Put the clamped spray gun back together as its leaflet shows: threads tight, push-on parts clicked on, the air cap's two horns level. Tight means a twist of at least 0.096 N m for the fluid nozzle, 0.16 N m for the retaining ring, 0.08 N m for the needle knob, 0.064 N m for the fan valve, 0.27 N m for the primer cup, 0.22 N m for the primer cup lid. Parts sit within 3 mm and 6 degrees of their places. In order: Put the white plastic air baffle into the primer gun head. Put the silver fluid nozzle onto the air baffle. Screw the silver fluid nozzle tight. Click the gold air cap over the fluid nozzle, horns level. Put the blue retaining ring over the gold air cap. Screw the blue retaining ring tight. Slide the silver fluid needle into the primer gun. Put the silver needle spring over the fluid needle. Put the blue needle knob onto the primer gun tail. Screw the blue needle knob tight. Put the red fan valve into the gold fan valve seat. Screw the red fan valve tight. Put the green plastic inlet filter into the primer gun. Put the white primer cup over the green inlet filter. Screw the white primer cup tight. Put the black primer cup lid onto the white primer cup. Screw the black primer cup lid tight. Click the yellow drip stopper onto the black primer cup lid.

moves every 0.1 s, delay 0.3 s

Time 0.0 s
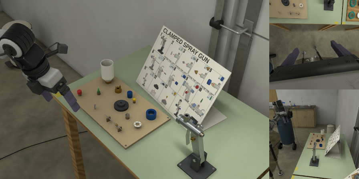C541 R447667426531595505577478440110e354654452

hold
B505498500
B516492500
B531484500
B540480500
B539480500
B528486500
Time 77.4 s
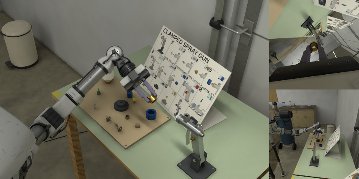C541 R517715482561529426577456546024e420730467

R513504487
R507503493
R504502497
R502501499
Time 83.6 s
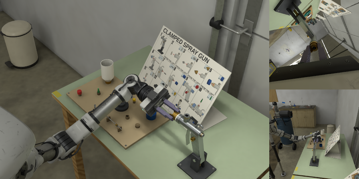C541 R535716462564500423570460559031e430745454

R500500500
R499500502
R498500503
hold
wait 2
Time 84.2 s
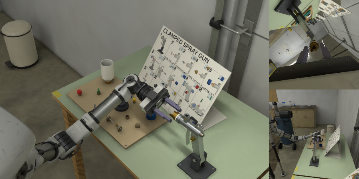C541 R534716462564500423570460559041e430745454

R497501504
R492501509
R488500514500500501500
R487501516501499503503
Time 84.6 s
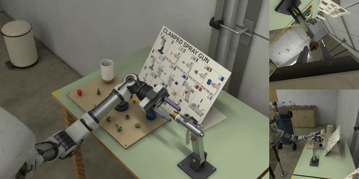C541 R534716463564500423570460559041e430745455

R489503517505497510500
R493506518508494519506
R495508519509489529500e482477520
R495511521509483536510e479472522
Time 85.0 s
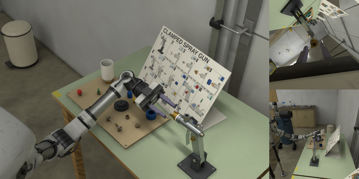C541 R530716469565503424571461559041e428744456

R494512524507476540500
R494513524506471541503
R493513524504466539500
R493513524502462536503
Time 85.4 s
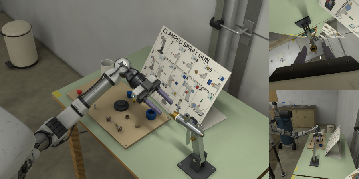C541 R528720476568539438571483568051e422736463

R492513524501458533500e496468514
R492513524500456530504
R491513524499455527500
R491515524499454525503
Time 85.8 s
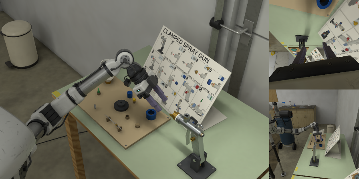C541 R525726486559576473533508594057e417724470

R489518524498454524500
R489520522497457522500e526480501
R488523519494465520500e527484499
R490525515492474518500e528487497
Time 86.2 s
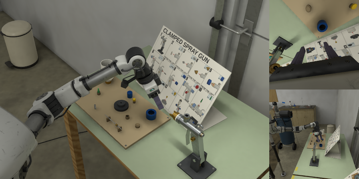C541 R521731496534594503468509594064e420712474

R493525509492485513500
R496524504494493508500
R498520501
R499515500
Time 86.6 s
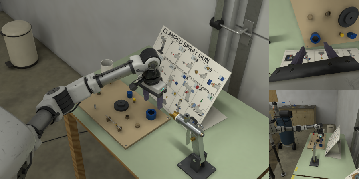C541 R517741503505600503429501570064e430706473

R500509500
R500505500500500500500
hold
hold
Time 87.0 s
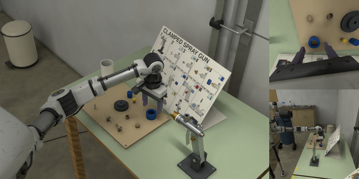C541 R516748504500600500426500568064e434708472

R500500500
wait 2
R499503499
R498507498
R497514498
R498517499
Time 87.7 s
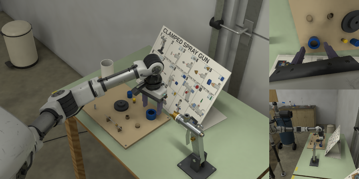C541 R516749504500600500426500568064e434708472

R499516500
R500512500
hold
hold
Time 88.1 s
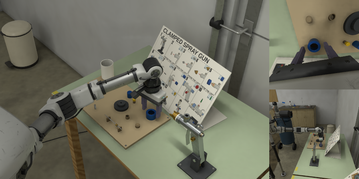C541 R515753503500600500426500568064e433711471

hold
R500500500500500500460
R500500500500500500460
R500500500500500500460
hold
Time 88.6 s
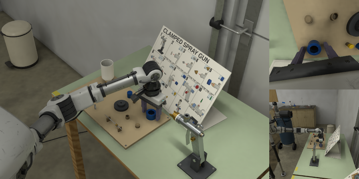C541 R515756503500600500426500568064e432713471

R500500500500500500460
R500500500500500500460
R500500500500500500490
R500500500500500500490
R500500500500500500490
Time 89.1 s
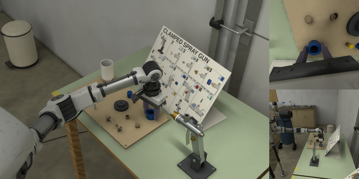C541 R515756503500600500426500568043e432713471

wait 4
R500495500
R500489499500499500500
R500482496496495498500
R500479491491490497500e497493502
R500478486484481495500e494490504
R500477483478474495500e491488505
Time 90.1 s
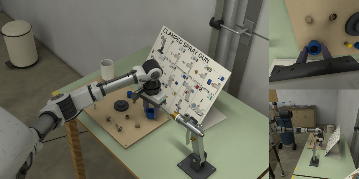C541 R515754503500600500426500567043e432712471

R501478480472467496500e492493504
R502478478467464499500e494500501
R503479477464462503500e494503500
R503479478463463505500e494508500
